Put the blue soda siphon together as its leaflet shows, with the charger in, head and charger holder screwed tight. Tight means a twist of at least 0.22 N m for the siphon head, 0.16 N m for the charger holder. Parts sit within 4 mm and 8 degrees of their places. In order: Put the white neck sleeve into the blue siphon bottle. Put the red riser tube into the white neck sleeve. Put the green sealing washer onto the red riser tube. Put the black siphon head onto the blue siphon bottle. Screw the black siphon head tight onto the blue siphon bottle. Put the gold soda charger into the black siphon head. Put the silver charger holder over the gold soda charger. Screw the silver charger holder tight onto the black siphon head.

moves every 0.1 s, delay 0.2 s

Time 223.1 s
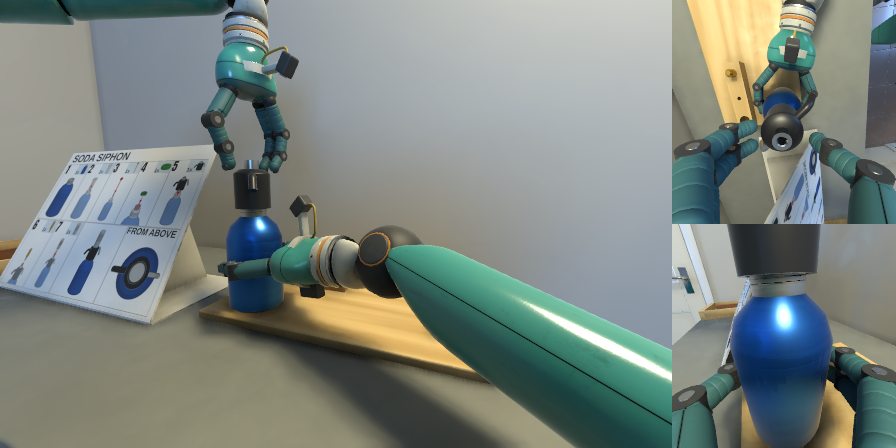C509 R470526353422518560561500579072t500455645i512543646m488545646e557526257 L470487351500600500457500410056t500537645i512463646m488464646e409451314 E523508

L501500500500442500500t500501500
L501500501500441500500
L501500501500441501500
L501500501501441501500
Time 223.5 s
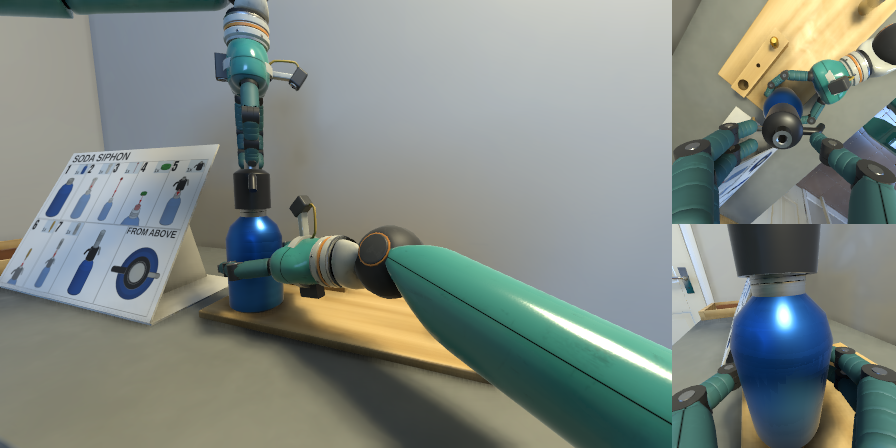C509 R470526353422518560561500579072t500455645i512543646m488545646e557526257 L471486351500600500542500409056t500537645i512463646m488463646e410449314 E523508

L501500501501441500500e500494499
L500500501501441500500
L499500501501441500500
L499501501500441500500
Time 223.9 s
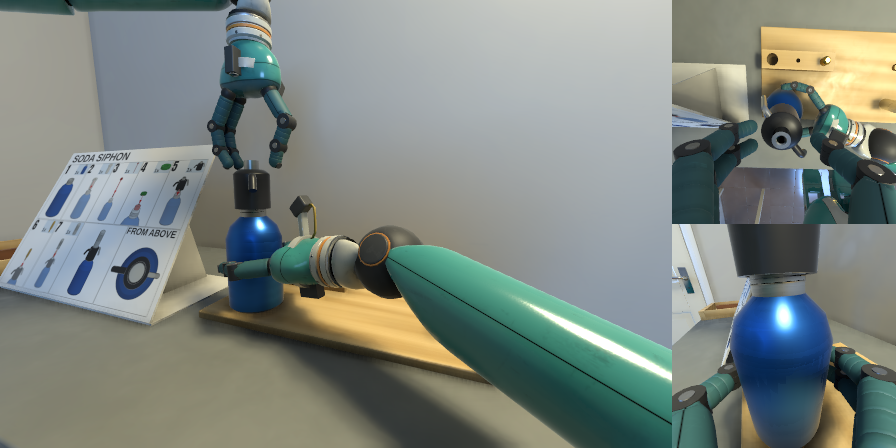C509 R470526353422518560561500579072t500455645i512543646m488545646e557526257 L471486352500600500597500475057t500538645i512463646m488463646e410448313 E523508

L499500501500441500500
L499500501501441500500e500495497
L499500501501441501500
L499499500500441500500
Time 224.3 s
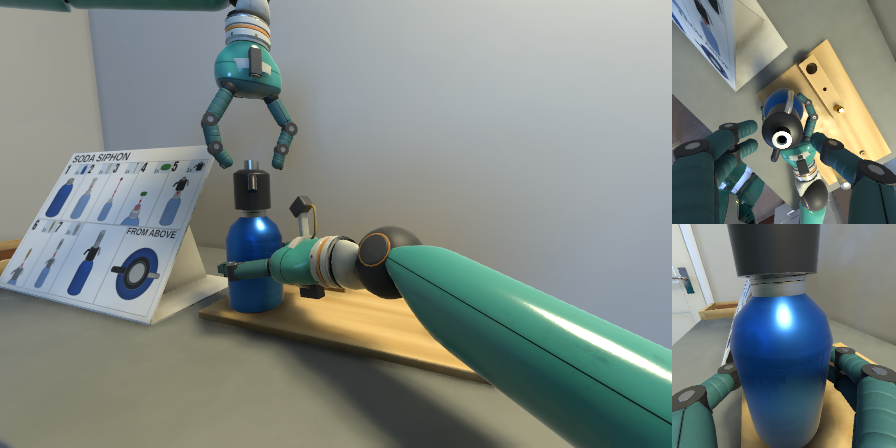C509 R470526353422518560561500579072t500455645i512543646m488545646e557526257 L471486352500600500580500559057t500538645i512463646m488463646e410447313 E523508

L500501499500441500500
L499500500500441500500e500495498
L499500500500441500500
L499499500501441500500
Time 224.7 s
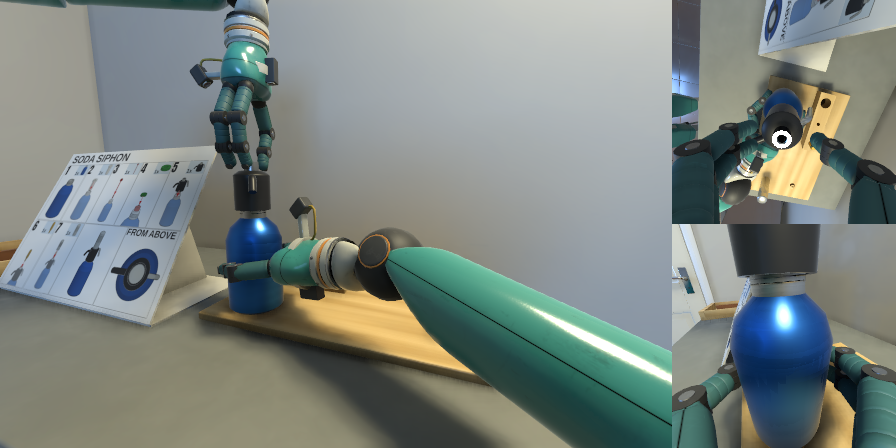C509 R470526353422518560561500579072t500455645i512543646m488545646e557526256 L470487352500600500505500600057t500538645i512463646m488463646e409446312 E523508

L499500499501441501500
L499501499500441501500
L500503499500441500500e499496498
L500507499501442500500t500496500i500504500m500504500
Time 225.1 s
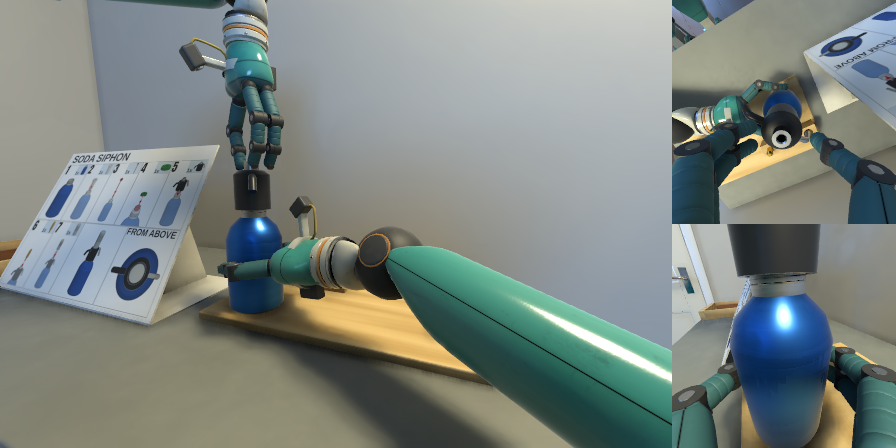C509 R470526353422518560561500579072t500455645i512543646m488545646e557526257 L470486352500600500434500575057t500538645i512463646m488463646e409444312 E523508

L500515498501449500500t500495500m500505500
L500520499500460500500i500505500
L500514500500477500500t500496500i500504500m500505500
L500505500500492500500t500496500i500504500m500505500
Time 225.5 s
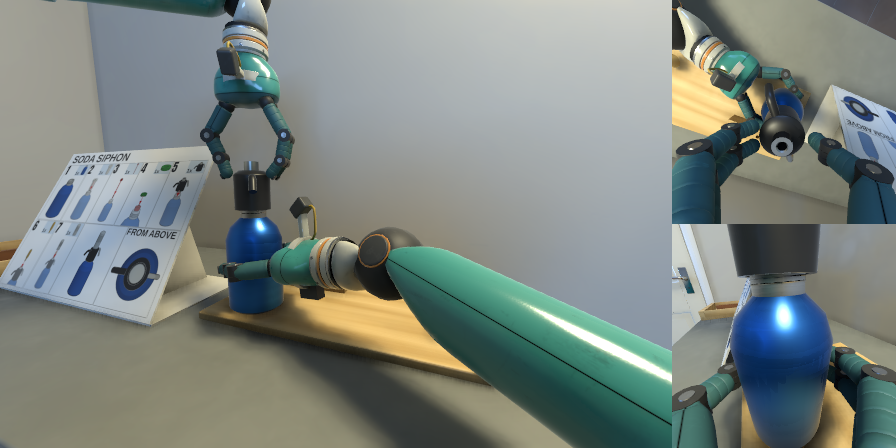C509 R470526353422518560561500579072t500455645i512543646m488545646e557526257 L470490351500600500400500501052t500535645i512466646m488466646e408444311 E523508

Lt500496500i500499500m500499500
Lt500495499i500503500m500504499
L499500500500503500500t500484496i500512498m500513497
L500500500500516500500t500474491i500522495m500523494
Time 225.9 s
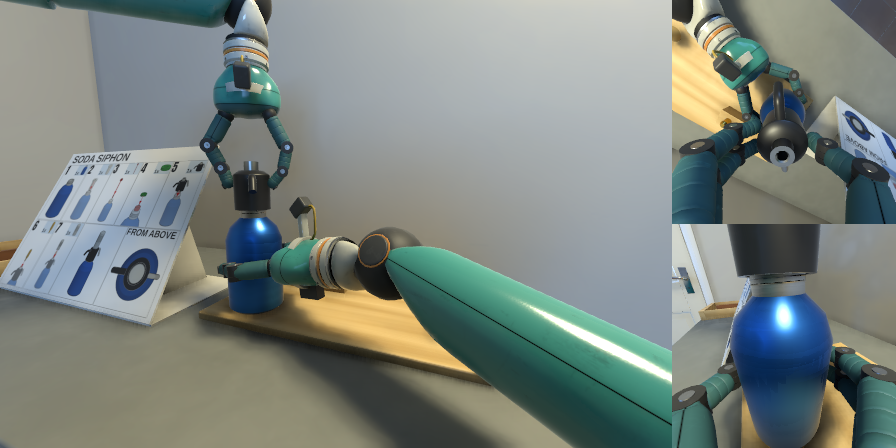C509 R470526353422518560561500579072t500455645i512543646m488545646e557526257 L470493351500600500402500481046t500531645i512467646m488468647e408445311 E523508

L500500500500531500500t500472489i500524493m500524493
L500500501499544500500t500471489i500525493m500525493e500501500
L500500501499553500500
L500500501500557500500
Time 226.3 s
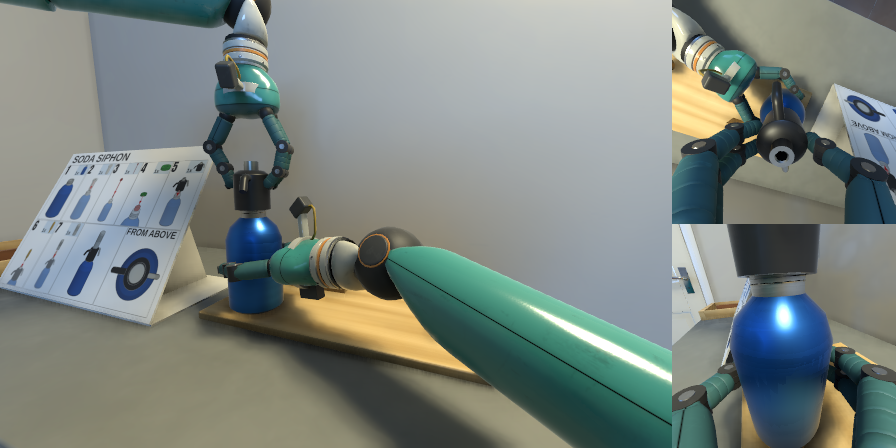C509 R470526353422518560561500579072t500455645i512543646m488545646e557526256 L470494351500600500401500513042t500529645i512469646m488470646e408445311 E523508

L500500501500558500500
L501500501500558500500e502501501
L501500501499558500500
L501500500499558500500
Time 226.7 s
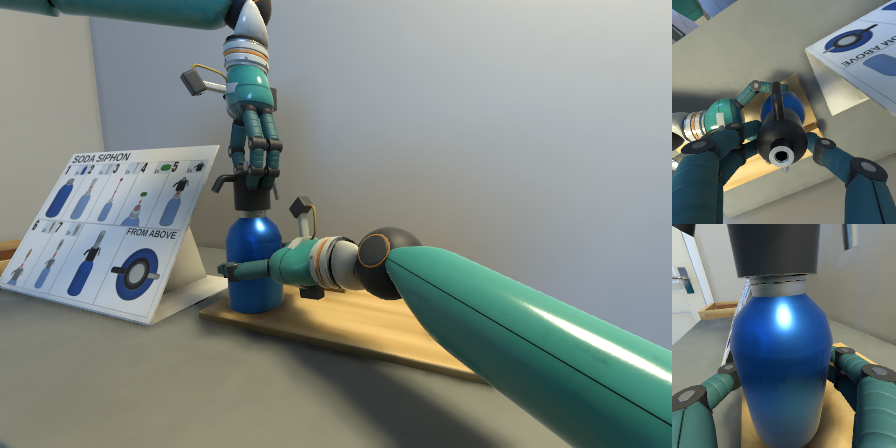C509 R470526353422518560561500579072t500455645i512543646m488545646e557526256 L470494352500600500435500576042t500529645i512469646m488470646e408447312 E523508

L501500500500558500500
L501500500500558500500
L501500500499558500500e501501501
L501500500499558500500
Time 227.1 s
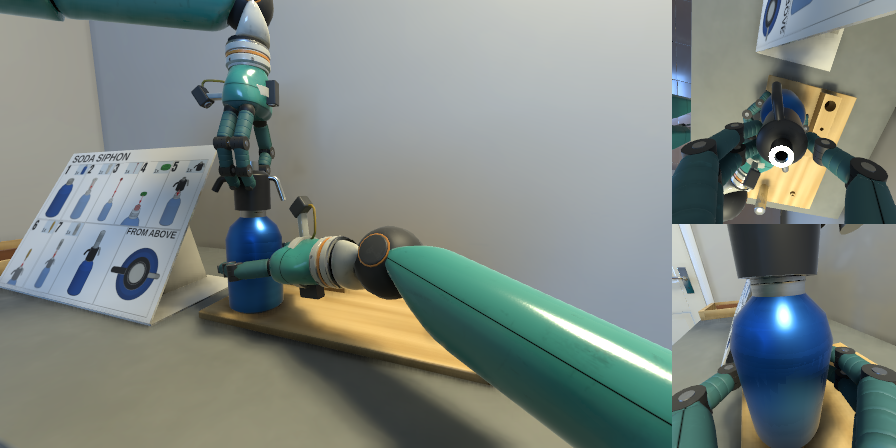C509 R470526353422518560561500579072t500455645i512543646m488545646e557526257 L470494352500600500526500596042t500529645i512469646m488470646e408448312 E523508

L501500499500557500500
L500501499500557500500
L500501499499558500500
L501501499499558500500
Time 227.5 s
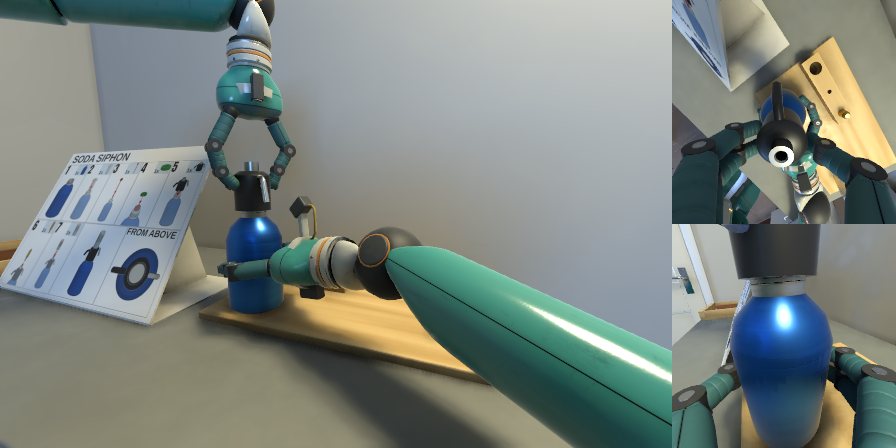C509 R470526353422518561562500579072t500455645i512543646m488545646e557526257 L471494352500600500590500543042t500529645i512469646m488470646e408449313 E523508

L500501499499558500500e500499500
L500501499499558500500
L500501499499558500500
L500501499500558500500
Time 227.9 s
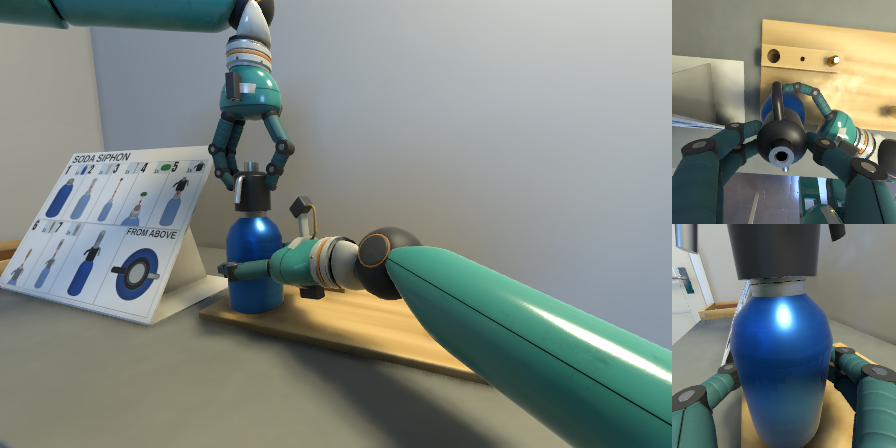C509 R470526353422518561562500579072t500455645i512543646m488545646e557526257 L471494351500600500595500469042t500529645i512469646m488470646e408450313 E523508

L499501499500558500500
L499501500499558500500
L499501500499558500500
L499501500499558500500e499502500
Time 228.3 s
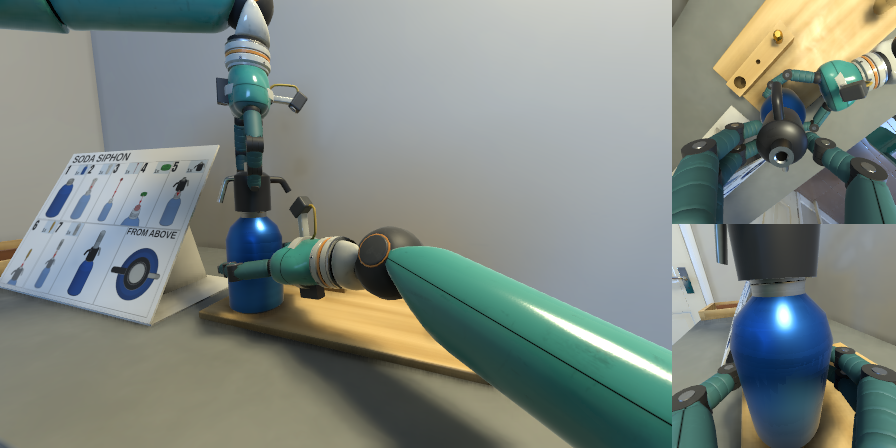C509 R470526353422518561561500579072t500455645i512543646m488545646e557526257 L471494351500600500528500404042t500529645i512469646m488470646e408452313 E523508

L499501500499556500500
L499501500499549500500
L499501500499539500500t500478493i500519495m500519495
L500500500500523500500t500492498i500507499m500507499
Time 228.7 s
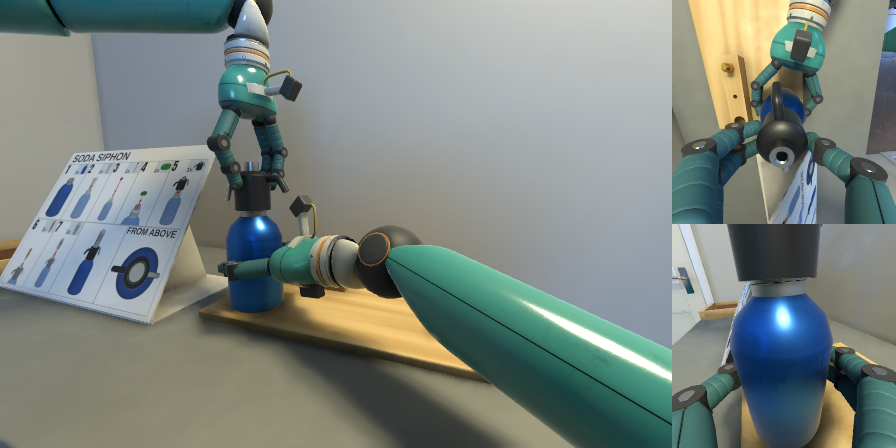C509 R470526353422518561561500579072t500455645i512543646m488545646e557526257 L470494351500600500455500410042t500529645i512469646m488470646e408453314 E523508

L500499500500508500500t500501500i500499500m500499500
Lt500502500i500498500m500498500
L500498500499496500500t500503500i500497500m500497500
L500490500500479500500t500504500i500496500m500496500
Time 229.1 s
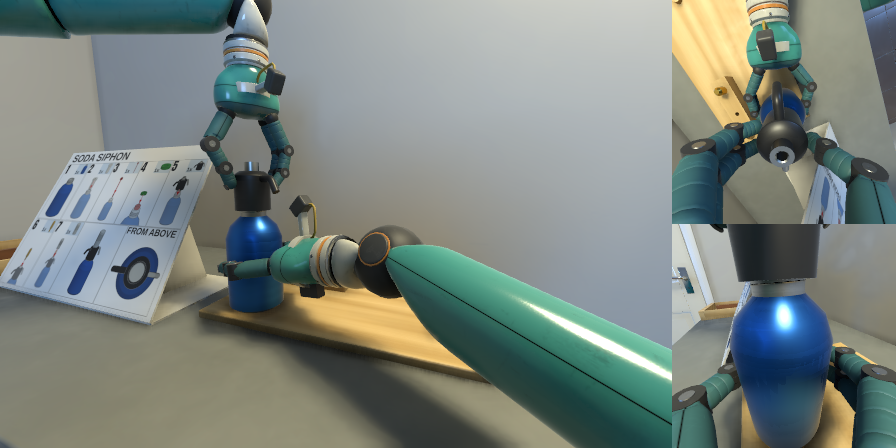C509 R470526353422518560561500579072t500455645i512543646m488545646e557526257 L470494351500600500426500433044t500530645i512468646m488469647e408453314 E523508

L501481500500460500500t500506500i500495500m500495500e503488499
L501482500501449500500i500498500
L501489500501445501500m500498500
L501496500500445501500
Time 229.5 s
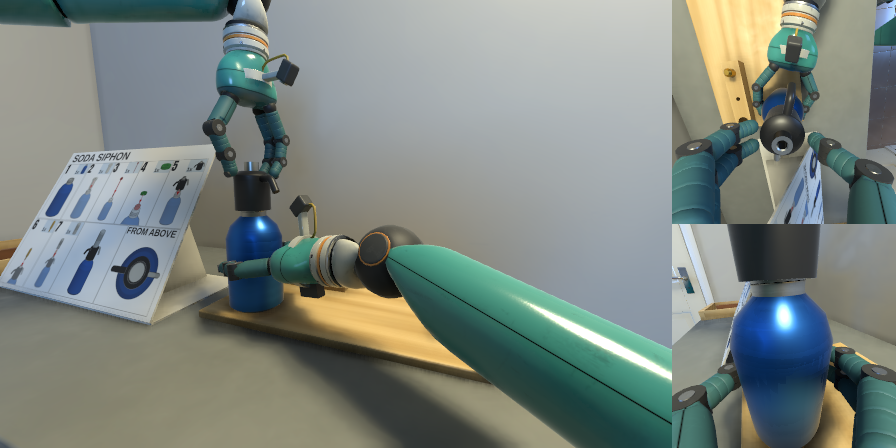C509 R470526353422518560561500579072t500455645i512543646m488545646e557526257 L470488351500600500458500409055t500536645i512464646m488464647e409451313 E523508

L501499500500445500500
L501500501501445500500
L501500501501445500500e500494499
L501500501500445500500
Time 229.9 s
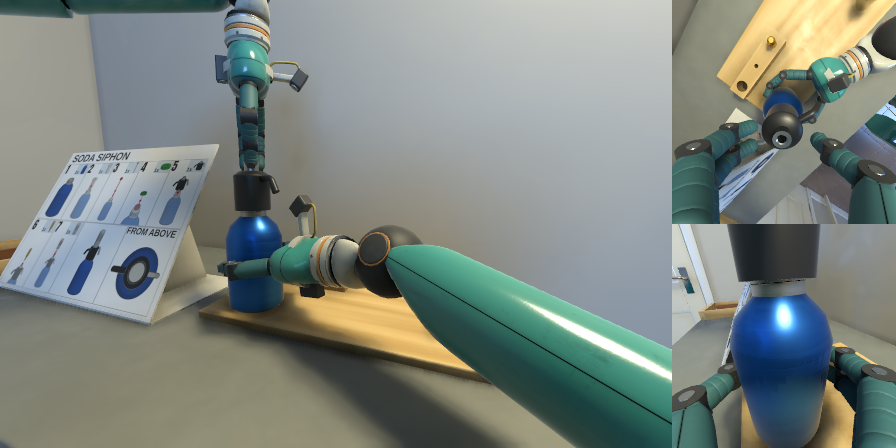C509 R470526353422518560561500579072t500455645i512543646m488545646e557526257 L471487351500600500538500408057t500538645i512464646m488463647e410449313 E523508

L500500501500444500500
L500501501501445500500
L500500501501445500500
L500500501500444500500e500496500
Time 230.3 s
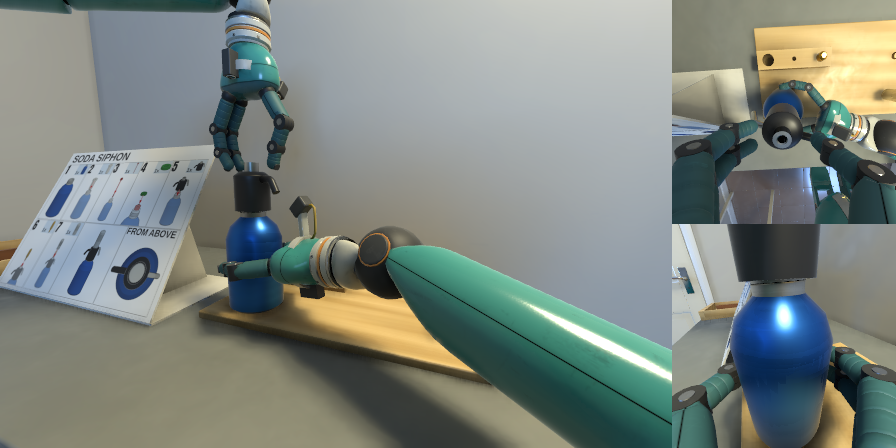C509 R470526353422518560561500579072t500455645i512543646m488545646e557526257 L471487352500600500594500466057t500538645i512464646m488463647e410448313 E523508

L500501501500444500500
L499503501501445501500
L499508500500445501500t500496500i500504500m500504500
L499514500500446500500t500495500i500505500m500505500e497500499
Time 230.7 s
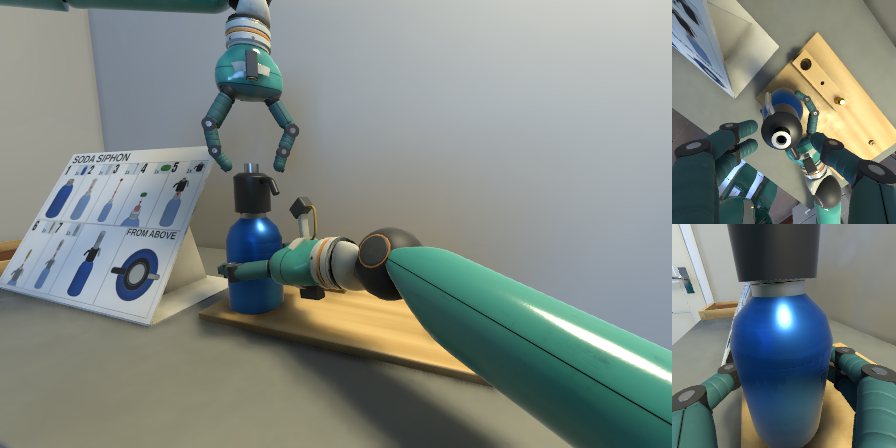C509 R470526353422518560561500579072t500455645i512543646m488545646e557526256 L471488352500600500589500546057t500538645i512464646m488463647e410447313 E523508

L499519500501452500500m500505500e496501499
L499513500501470500500t500496500i500505500m500505500e497502500
L500506500500489500500t500496500i500505500m500501500e499502501
Lt500496500i500499500m500499500e500500500
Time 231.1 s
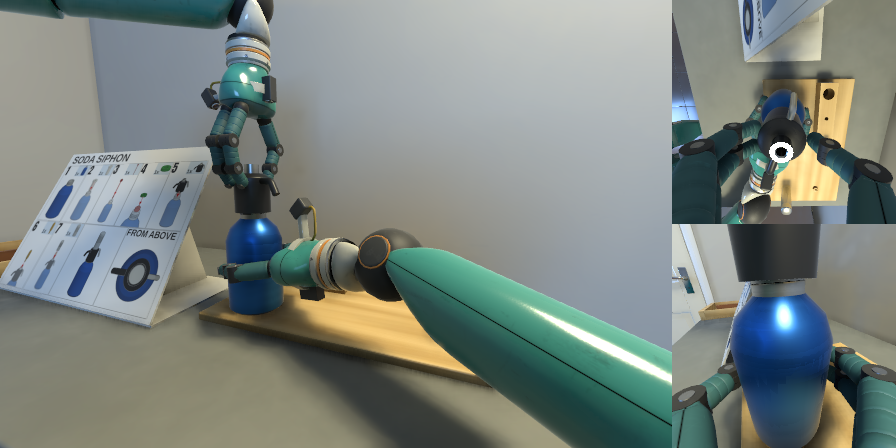C509 R470527353422518560561500579072t500455645i512543646m488545646e557526256 L470494352500600500535500594049t500533645i512467646m488467647e409447312 E523508

Lt500500501i500501500m500501500
L500500500500503500500t500490498i500509498m500511498
L500500500500514500500t500479493i500519495m500520495
L501500500500528500500t500471489i500525493m500525493
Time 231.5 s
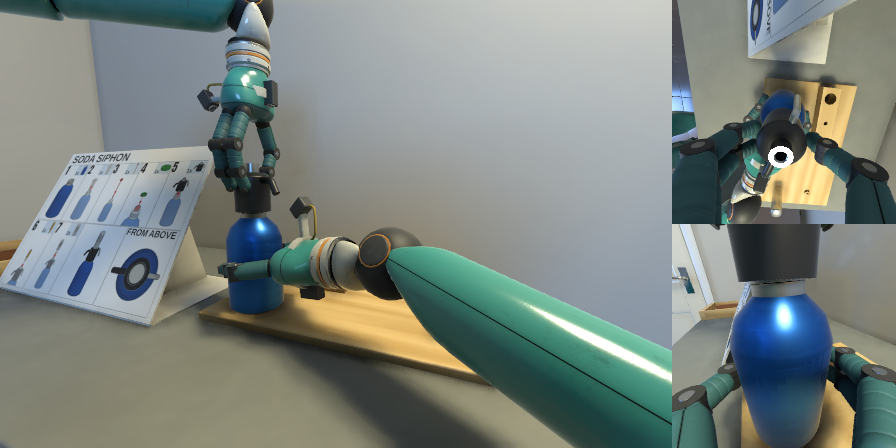C509 R470526353422518560561500579072t500455645i512543646m488545646e557526257 L470494352500600500531500595047t500532646i512467647m488467647e408447312 E523508

L501500500500541500500
L501500500499549500500t500471489i500524493m500525493
L501500499499552500500e499500500
L501500499500553499500m500524493
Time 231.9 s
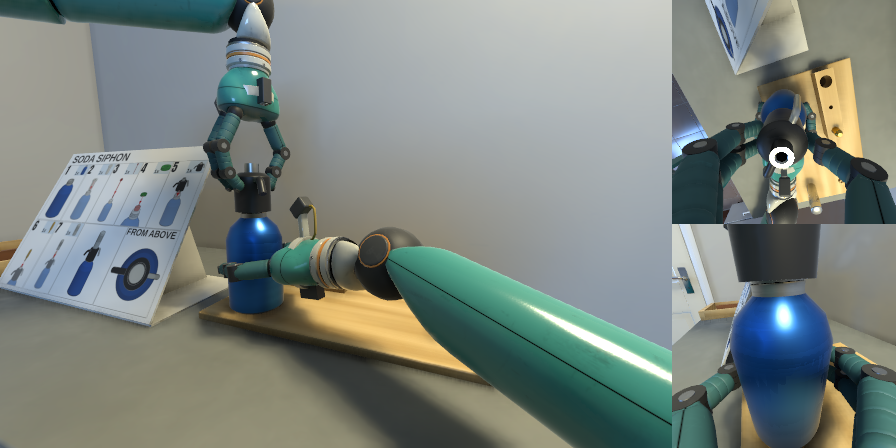C509 R470526353422518560561500579072t500455645i512543646m488545646e557526256 L471494352500600500571500570042t500529645i512471646m488470646e408448312 E523508

L501500499500553499500
L500500499500553500500
L500500499499553500500
L500500499499553500500
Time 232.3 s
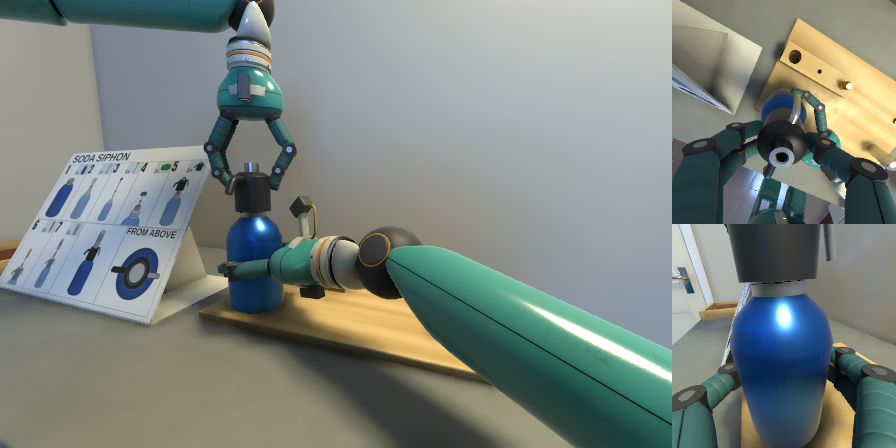C509 R470526353422518560561500579072t500455645i512543646m488545646e557526257 L471494352500600500600500499042t500529645i512471646m488470646e408449313 E523508

L500500499499553499500e499501500
L500501498499553499500
L499501499500553500500
R500500500 L499501499500553500500
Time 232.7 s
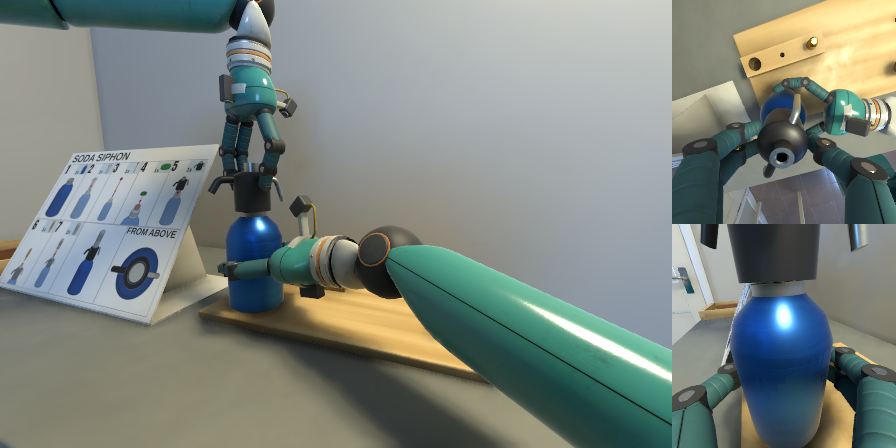C509 R470526353422518561561500579072t500455645i512543646m488545646e557526257 L471494351500600500570500428042t500529645i512471646m488470646e408450313 E523508

L499501499499553500500
L499501500499553500500e500500500
L499501500499553500500
L498501500499551500500
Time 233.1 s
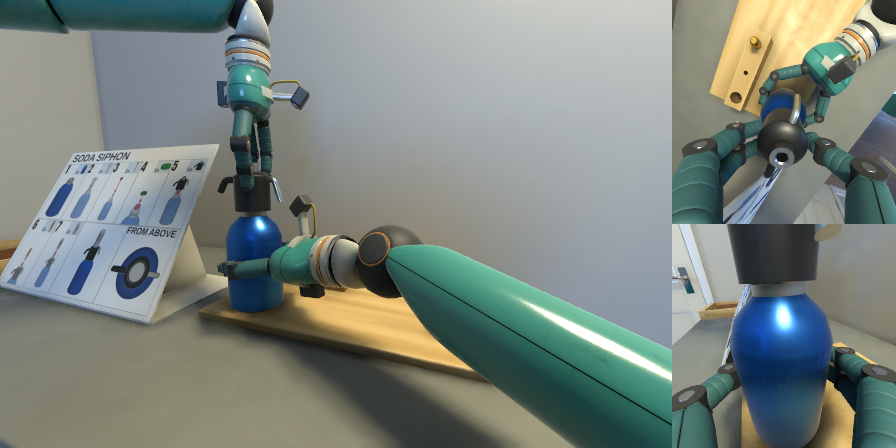C509 R470526353422518561562500579072t500455645i512543646m488545646e557526257 L471494351500600501497501400042t500529645i512471646m488470646e408452313 E523508

L498501500499545500500
L499501500499536500500t500478493i500518496m500518496
L499500500499521501500t500492498i500506499m500506499
Lt500501500i500499500m500499500
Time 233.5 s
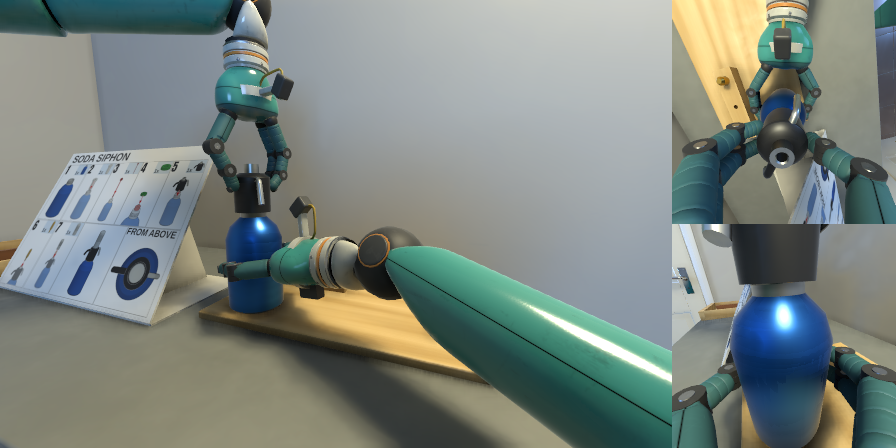C509 R470526353422518561562500579072t500455645i512543646m488545646e557526257 L470495351501600501433501426042t500529645i512471646m488470646e407453313 E523508

Lt500502500i500498500m500498500
L500498500499498500500t500503500i500497500m500497500
L500489500500491500500t500504500i500497500m500496500
L500481501500480500500t500506500i500495500m500495500
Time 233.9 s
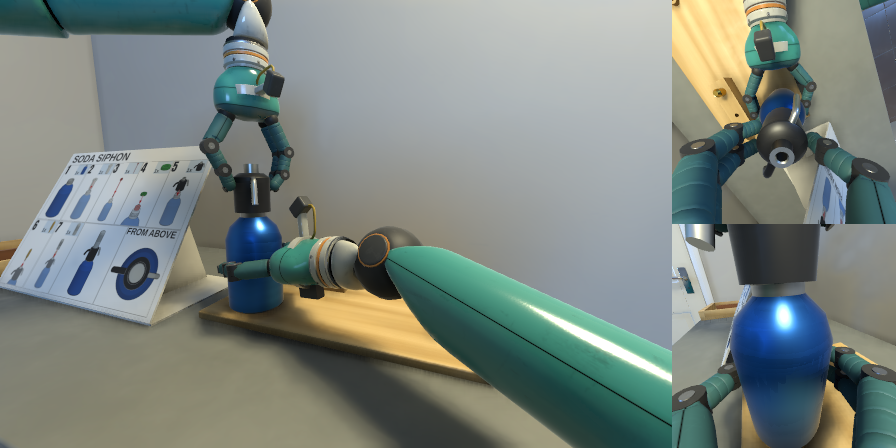C509 R470526353422518561562500579072t500455645i512543646m488545646e557526257 L470494351500600500425500434047t500532645i512468646m488468646e408453313 E523508

L501483500500463500500t500504500m500497500
L502490500500449500500i500498500e502491499
L501495500500443501500
L501498500501441501500
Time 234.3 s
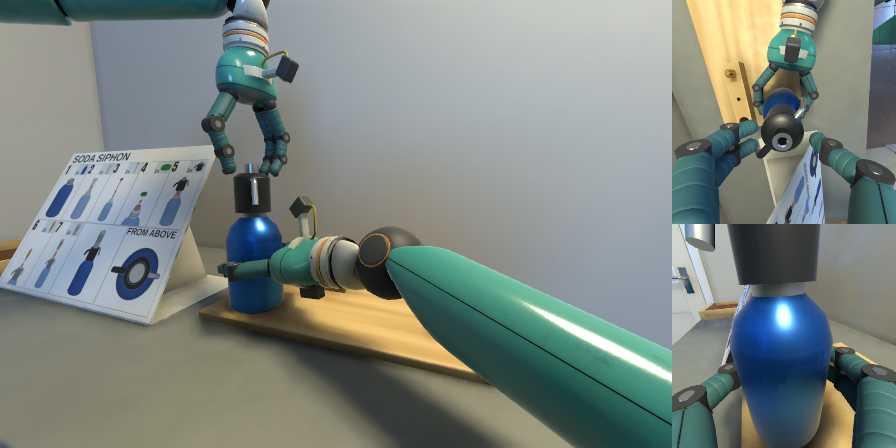C509 R470526353422518560561500579072t500455645i512543646m488545646e557526257 L470489351500600500448500414055t500537645i512464646m488464646e409451313 E523508

L501500501501441500500
L501500501501441500500
L500500501500440500500e499495499
L501500501500441500500
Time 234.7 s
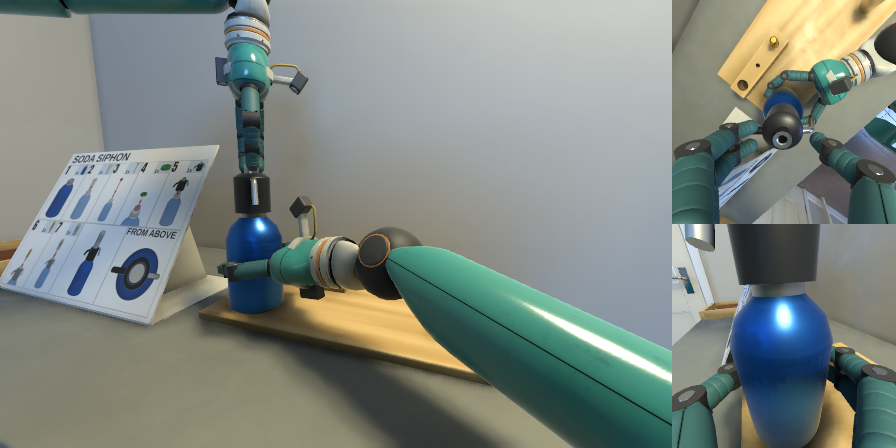C509 R470526353422518560561500579072t500455645i512543646m488545646e557526257 L471487351500600500542500409056t500537645i512464646m488463646e409449313 E523508

L501500501501441500500
L500501501501441501500
L499500501500441501500
L500500501500441500500e500495497
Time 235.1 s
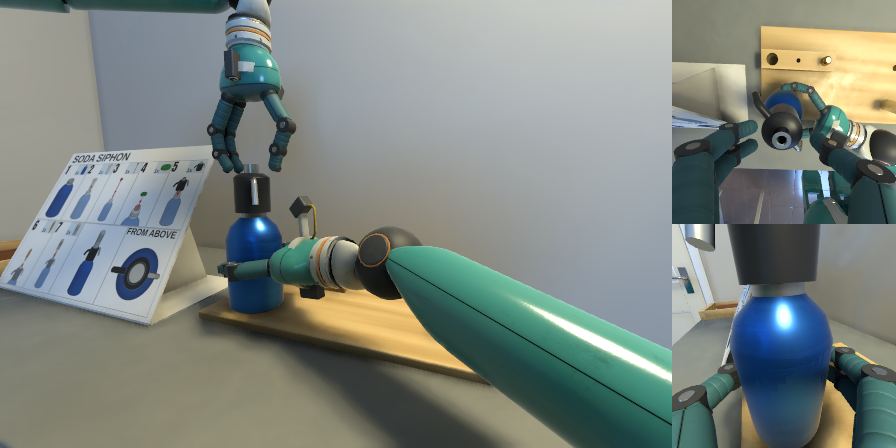C509 R470526353422518560561500579072t500455645i512543646m488545646e557526257 L471488352500600500597500476056t500537645i512464646m488463646e410447313 E523508

L500500501501441500500
L499499501501441500500
L499501500500441500500
L499500500500441500500
